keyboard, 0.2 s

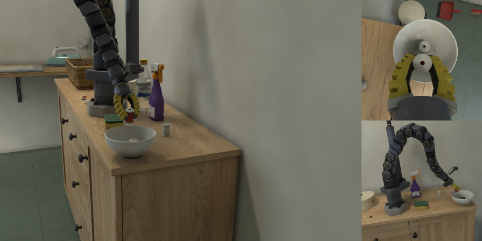R -144 294 1025, 34 74 -58, -86 0 -51, 16. Camera 412, 1 29 96, 100 -3 0

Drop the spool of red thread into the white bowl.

> a7 f3 s1 e1 x9
